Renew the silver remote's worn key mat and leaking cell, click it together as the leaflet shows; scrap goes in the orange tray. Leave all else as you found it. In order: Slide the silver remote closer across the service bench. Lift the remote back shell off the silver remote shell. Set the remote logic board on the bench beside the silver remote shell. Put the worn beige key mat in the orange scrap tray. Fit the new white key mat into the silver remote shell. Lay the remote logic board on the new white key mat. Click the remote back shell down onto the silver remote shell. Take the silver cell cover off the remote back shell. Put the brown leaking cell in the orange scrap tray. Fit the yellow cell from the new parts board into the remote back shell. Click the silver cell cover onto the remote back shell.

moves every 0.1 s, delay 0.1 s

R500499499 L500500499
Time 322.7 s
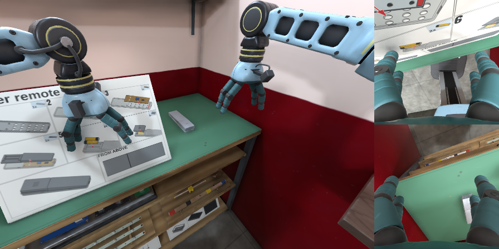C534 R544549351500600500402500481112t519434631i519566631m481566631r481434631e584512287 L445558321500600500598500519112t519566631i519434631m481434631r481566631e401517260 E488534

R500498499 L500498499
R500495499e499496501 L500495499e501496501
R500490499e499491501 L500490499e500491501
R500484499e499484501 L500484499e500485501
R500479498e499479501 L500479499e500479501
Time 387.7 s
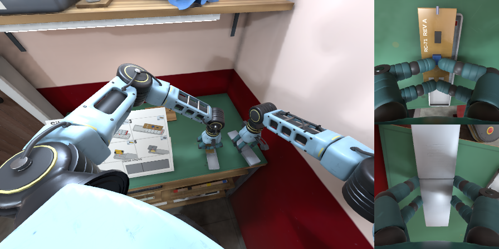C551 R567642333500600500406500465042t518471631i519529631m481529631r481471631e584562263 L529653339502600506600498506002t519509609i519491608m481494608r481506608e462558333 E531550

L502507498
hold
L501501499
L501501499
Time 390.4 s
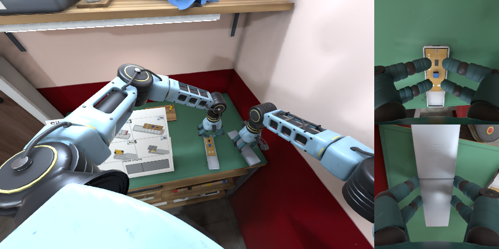C551 R567642333500600500406500465042t518471631i519529631m481529631r481471631e584562262 L530646354501600501600499506012t519514609i519486609m481486609r481514609e463558333 E531550

hold
Rt500528490i499457478m499456475r499544475
Ri499457478m499456475r499544475
Ri499457479m499456476r499544476
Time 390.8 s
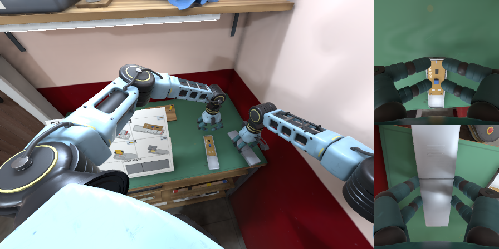C551 R567642333500600500406500465042t518471631i519529631m481529631r481471631e584562262 L529643360500600500600500505013t519514609i519485609m481486609r481514609e464558333 E531550

Ri499457479m499456476r499544476
R497500499500504500500i499457479m499456476r499544476
R491502501500510500500i499457479m499456476r499544476
R482504504500516500500i499457479m499456476r499544476
R475506505500520500500i499457479m499456476r499544476
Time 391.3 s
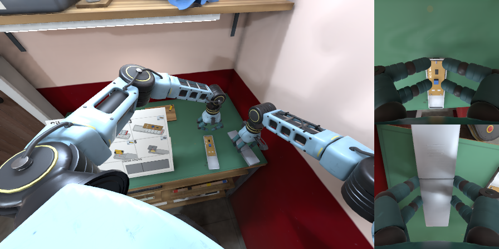C551 R566642334500600500405500469042t518471631i519529631m481529631r481471631e584562263 L529643360500600500600500505013t519514609i519485609m481486609r481514609e464558333 E531550

R464507504500520500500i499457479m499456476r499544476 L499499499
R452507501500516500500i499457479m499456476r499544476
R440507498500511500500i499457479m499456476r499544476
R433507495i499457479m499456476r499544476
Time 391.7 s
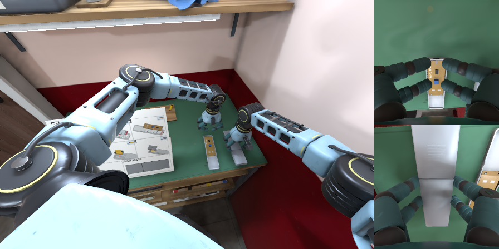C551 R556645335500600499401500490042t518471631i519529631m481529631r481471631e576565266 L529643360500600500600500505013t519514609i519485609m481486609r481514609e464558333 E531550

R437506494i499457479m499456476r499544476
R448504494i499457479m499456476r499544476
R464502495i499457479m499456476r499544476
Ri499457479m499456476r499544476
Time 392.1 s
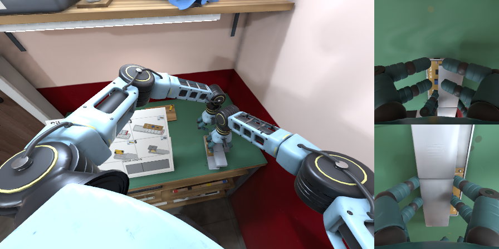C551 R536647335500600499400500495042t518471631i519529631m481529631r481471631e565567268 L529643360500600500600500505013t519514609i519485609m481486609r481514609e464558333 E531550

R492500497i499457479m499456476r499544476
Ri499457479m499456476r499544476
Ri499457479m499456476r499544476
Ri499457479m499456476r499544476
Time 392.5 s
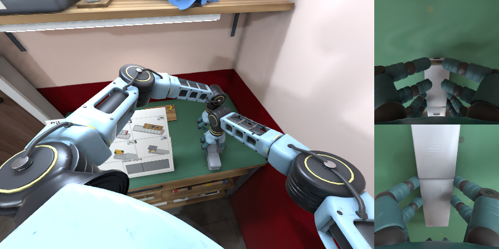C551 R531648334500600499400500495042t518471631i519529631m481529631r481471631e562568269 L529643360500600500600500505013t519514609i519485609m481486609r481514609e464558333 E531550

R500500498i499457479m499456476r499544476
R500504498500499500500i499457479m499456476r499544476
R501509498i499457479m499456476r499544476
R501510498i499457479m499456476r499544476
R501509498500499499500i499457479m499456476r499544476
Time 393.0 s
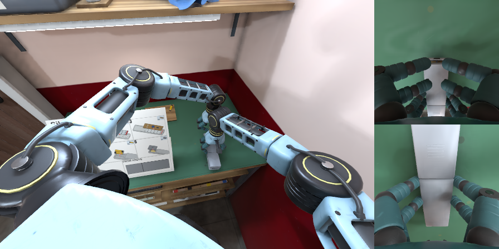C551 R531649334500600499400500494042t518471631i519529631m481529631r481471631e562569269 L529643360500600500600500505013t519514609i519485609m481486609r481514609e464558333 E531550

R500506498500500499500i499457479m499456476r499544476
R500503498i499457479m499456476r499544476
R500501498501502500500i499457479m499456476r499544476
Ri499457479m499456476r499544476
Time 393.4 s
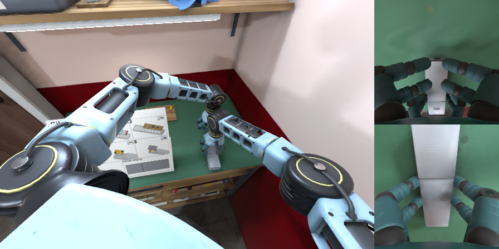C551 R531651334501600499400501494042t518471631i519529631m481529631r481471631e560570268 L529643360500600500600500505013t519514609i519485609m481486609r481514609e464558333 E531550

R500501498500503500500i499457479m499456476r499544476
R500502498i499457479m499456476r499544476
R500504498i499457479m499456476r499544476
R501507498i499457479m499456476r499544476
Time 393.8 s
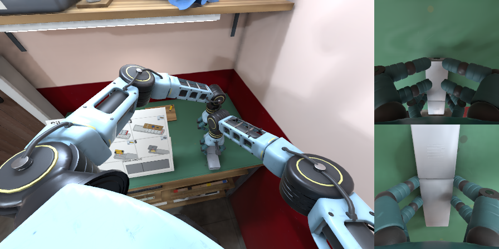C551 R531652334501600500400501496042t518471631i519529631m481529631r481471631e560570269 L529643360500600500600500505013t519514609i519485609m481486609r481514609e464558333 E531550

R501510498500500500500i499457479m499456476r499544476
R501512498i499457479m499456476r499544476
Rt500530488i500456478m500456478r500544478
hold
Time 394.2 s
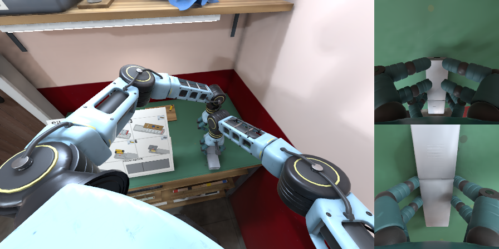C551 R531652335501600500400501496042t518471630i519529631m481529630r481471631e559571269 L530643361500600500600500505013t519514609i519485609m481486609r481514609e465558334 E531550

R501511498
hold
hold
R500505498t500516496i500476493m500476493r500524493 L500504500
R500500498t500500501i500499500m500499500r500499500e503496501 L501508500
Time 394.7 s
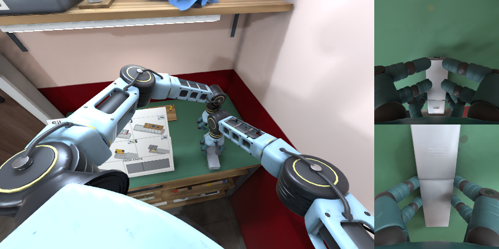C551 R531652336500600500400500496042t518471630i519529631m481529630r481471631e559571270 L530643361500600500600500505013t519514609i519485609m481486609r481514609e465558334 E531550

R500499498t500498500i500502500m500502500r500498500 L500508500e505502500
R501498497t500496500i500504500m500504500r500496500 L500505499
R501498490500500500500t500495500i500506500m500505500r500495500 L500505493
R502498480t500495500i500506500m500506500r500495500 L500509486
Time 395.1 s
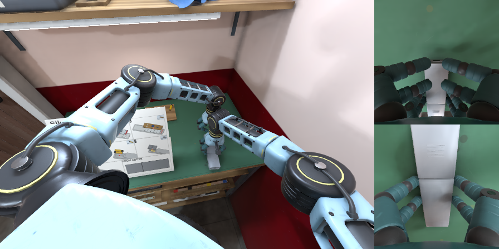C551 R531651334501600499400501496049t518467630i519532631m481533630r481467631e560569269 L530645360500600500600500505013t519514609i519485609m481486609r481514609e465558332 E531550

R502497470t500497500i500504500m500504500 L501513481
R503497464 L502515479
R502497464500499501500 L502515479
R502498468t500500501m500500501 L501515481500499500500
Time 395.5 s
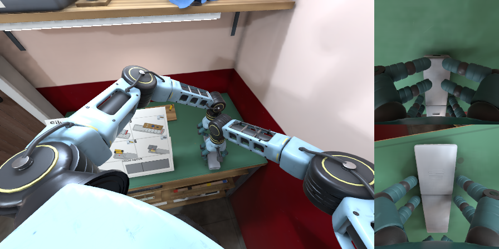C551 R531651326501600500400501496057t518463630i519537631m481537630r481464631e570566268 L530649355500600500600500505013t519514609i519485609m481486609r481514609e465559333 E531550

R501498478 L501515487
L500514492
L500510496
hold
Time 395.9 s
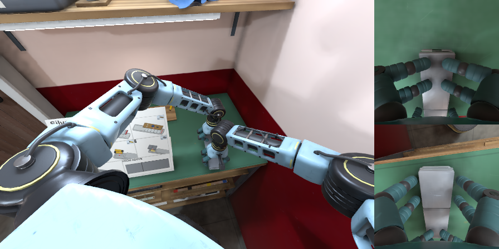C551 R532650319500600500400500495057t518463631i519537631m481537631r481463631e577564266 L530654351500600500600500506013t519514609i519485609m481486608r481514608e466561332 E531550

hold
Lm500499502r500501502
Lr500501503
Lm500498503
hold
Lm500498504r500501504
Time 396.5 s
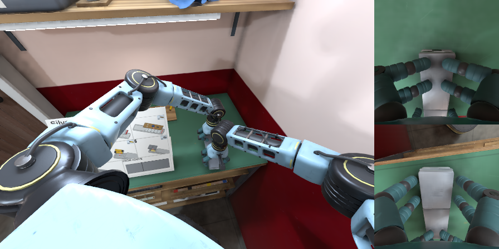C551 R532650319500600500400500495057t518463631i519537631m481537631r481463631e577565266 L530654352500600499600500506013t519514609i519485609m481486608r481514608e466561332 E531550

R501500500
hold
Lm500498504r500502504
R500500500 Lm500498504r500502504
Lm500498505
hold
Lr500503505
Rt500512500i500488501m500488500r500512501 Lm500497504r500503504
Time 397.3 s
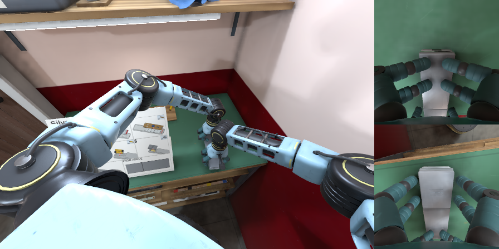C551 R532650320500600500400500495057t518463631i519537631m481537631r481463631e577565266 L530654352501600499600500506013t519514609i519485609m481486609r481514609e466561333 E531550

Lm500497504
Rt500508499i500492500m500492499r500508500 Lr500503504
Rt500507498i500488497m500488497r500512497 Lm500496504
Rt500519493i500470489m500470489r500530489
Rt500530488i500455478m500455478r500544478 Lr500504504
R500499499502500500500t500530487i500455477m500455477r500544477
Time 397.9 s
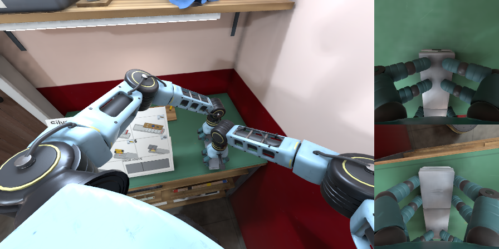C551 R532650320500600500400500495044t518470631i519530631m481530631r481470631e577565266 L530653352501600499600500506013t519514609i519485609m481486609r481514609e466561333 E531550

R500497498506500500500r500544478e507492499
R500496498509500500500t500529489
R501497497511500501500 Lr500505504
R501497497510500501500 Lm500496505
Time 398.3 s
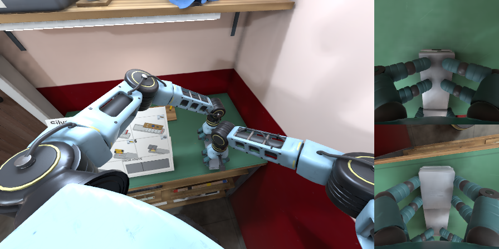C551 R532650320500600505400500495043t518471630i519530631m481530631r481471631e579563266 L530653352501600499600500506013t519514609i519485609m481486609r481514609e466561333 E531550

R501498498
Lm500495505
hold
hold
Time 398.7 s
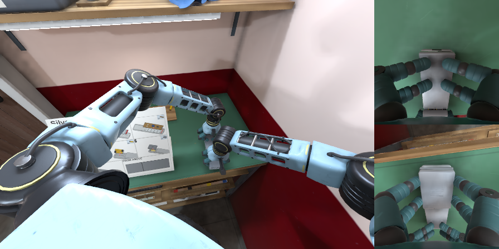C551 R532649320500599514400500495043t518471630i519530631m481530631r481471631e582561265 L530653352501600499600500506013t519514609i519485609m481486609r481514609e466561333 E531550

L500500499500500500500r500505505
Lm500494505
hold
Lr500505504
L500501499r500505503
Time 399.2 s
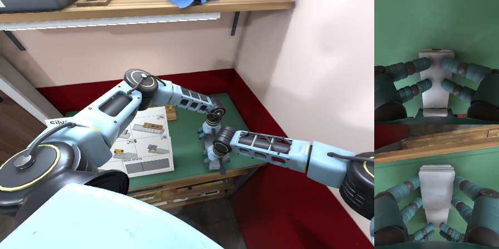C551 R532649319499599514400500495043t518471630i519530631m481530631r481471631e582561264 L530653351501600498600499506013t519514609i519485609m481485610r481515610e465561332 E531550

L500499499500500500500m500495503
Lr500505502
Lm500496502r500504501
Lm500497501r500502500
hold
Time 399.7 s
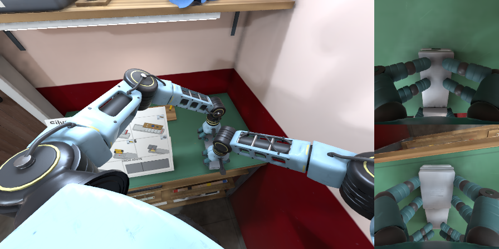C551 R532649319499599514400500495043t518471630i519530631m481530631r481471631e582561264 L530653351501600498600499506013t519514609i519485609m481483611r481518611e465561332 E531550

L500499499m500498500r500500499
Lm500499500r500499499
Lm500500499r500497499
Lm500502499r500497499
R500497499499500500500 Lt500509501i500491500m500494499r500506499
R501491500494500499500 Lt500514504i500486503m500489502r500512502
R504485503490499499500 L500498498i500488503
R516483508489496499500 L499494498502500501500
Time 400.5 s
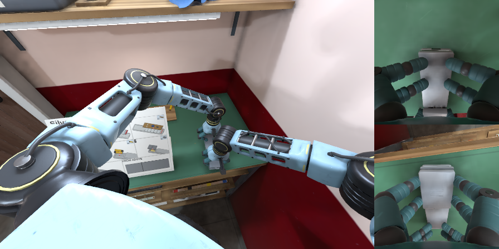C551 R532648319500599512400500495043t518471630i519530631m481530631r481471631e581560264 L530652351501600498600499506026t519522610i519479610m481478611r481521610e465561332 E531550

R529485513490493500500 L498489497502499501500
R542489517494492500500 L498481496502497501500
R551493520497493500500 L497477492501490500500
R556494522499499500500 L495481485500478500500
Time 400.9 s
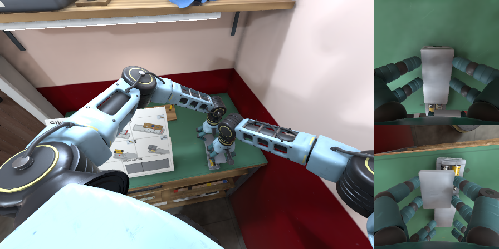C551 R539643323500600501401500489043t518471630i519530631m481530631r481471631e581560264 L530650351500600500600500507040t519528613i519472612m481472612r481528612e464559333 E531550

R557495521500507499500e507501496 L493488478500466500500
R556495519501519499500e506500497 L493494472500456500500
R551495515501527499500t500528490 L497497467500450500500
R542497510501529499500 L502499464499447500500
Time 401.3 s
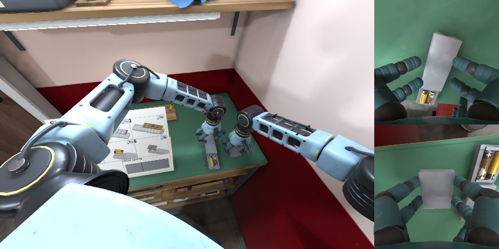C551 R557642330500600499400500494043t518471630i519530631m481530631r481471631e584561263 L528645345500600501593499538040t519528613i519472612m481472612r481528612e460555334 E531550

R530498505501524500500 L507500462499446500500
R517499501501516500500 L512500462499447500500
L515500462499448500500e520499497
L517500462499451500500e523501496
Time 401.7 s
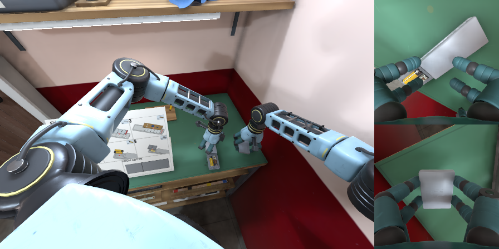C551 R568641332500600500402500522043t518471630i519530631m481530631r481471631e586561262 L529645334500600501556499583040t519528613i519472612m481472612r481528612e461554333 E531550

L517500464500456500500
R500500499 L515500469500464500500
L511500476500474500500
L507499486500484500500
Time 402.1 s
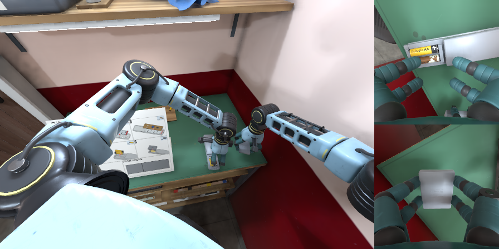C551 R569643333500600500403500524043t518471630i519530631m481530631r481471631e586562262 L535646323500600501509499600040t519528613i519472612m481472612r481528612e468555332 E531550

hold
hold
hold
L499500499
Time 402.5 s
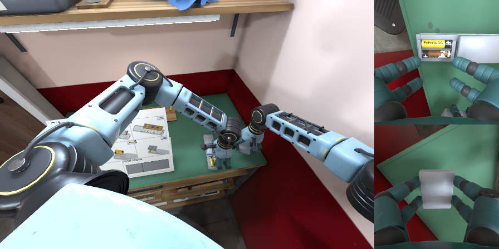C551 R569643333500600500403500524043t518471630i519530631m481530631r481471631e586562262 L536646319500600501495499600040t519528613i519472612m481472612r481528612e470556332 E531550

hold
hold
hold
R499499498 L499500499
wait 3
L504507499
Rt500527491i500455476r500543477 L507514500
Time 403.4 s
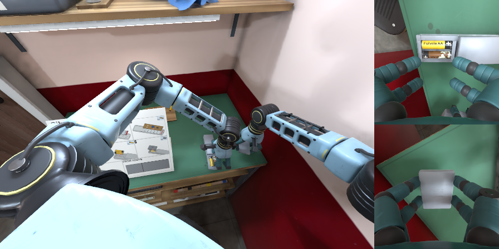C551 R569643333500600500403500524043t518471630i519530631m481530631r481471631e586562262 L536646319500600500495500600040t519528613i519472612m481472612r481528612e470556332 E531550

L507519499
L505519499
L502516499
L500512499
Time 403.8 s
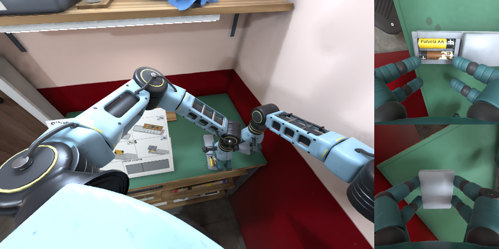C551 R569643333500600500403500524043t518471630i519530631m481530631r481471631e586562262 L538652319499600500495500600040t519528613i519472612m481472612r481528612e472559331 E531550

L500507500
hold
hold
hold
